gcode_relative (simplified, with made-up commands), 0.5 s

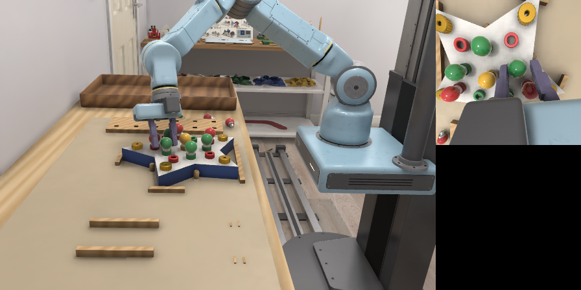R 565 280 837, -16 47 -87, 91 41 5, 33. Base. Camera 493 1129 1181, -4 -92 -38, -100 3 3

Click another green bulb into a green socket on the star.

G91 G1 X-3.0 Y-0.8 Z9.2
